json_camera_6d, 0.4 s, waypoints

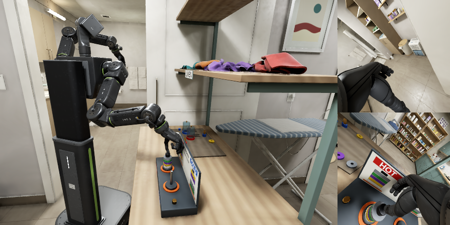R 19 173 729, -3 96 27, 100 3 1, 30, tips 13 18 105, 20 60 105, 6 61 105, -9 33 56, -18 33 49. L -406 -400 1392, -3 96 27, -31 25 -92, 81, tips 13 10 103, 18 -89 104, 3 -90 105, -11 -90 102, -24 -88 86. Base. Camera 493, 2 -96 -27
{"right": {"position": [0.019, 0.173, 0.729], "rotation": [-0.002, -0.270, 0.963, 0.999, 0.032, 0.011], "gripper": 0.030, "thumb": [0.013, 0.018, 0.105], "index": [0.020, 0.060, 0.105], "middle": [0.006, 0.061, 0.105], "ring": [-0.009, 0.033, 0.056], "little": [-0.018, 0.033, 0.049]}, "left": {"position": [-0.406, -0.400, 1.392], "rotation": [0.951, 0.106, -0.289, -0.307, 0.250, -0.918], "gripper": 0.081, "thumb": [0.013, 0.010, 0.103], "index": [0.018, -0.089, 0.104], "middle": [0.003, -0.090, 0.105], "ring": [-0.011, -0.090, 0.102], "little": [-0.024, -0.088, 0.086]}, "base": [0.000, 0.000, 0.000]}

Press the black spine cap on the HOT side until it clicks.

{"right": {"position": [-0.004, 0.175, 0.734], "rotation": [0.000, -0.271, 0.963, 1.000, 0.022, 0.007], "gripper": 0.030, "thumb": [0.013, 0.018, 0.104], "index": [0.020, 0.060, 0.105], "middle": [0.006, 0.061, 0.105], "ring": [-0.009, 0.033, 0.056], "little": [-0.017, 0.033, 0.050]}, "left": {"position": [-0.407, -0.400, 1.393], "rotation": [0.951, 0.106, -0.289, -0.307, 0.250, -0.918], "gripper": 0.081, "thumb": [0.013, 0.010, 0.103], "index": [0.018, -0.089, 0.104], "middle": [0.003, -0.090, 0.105], "ring": [-0.011, -0.090, 0.102], "little": [-0.024, -0.088, 0.086]}, "base": [0.000, 0.000, 0.000]}
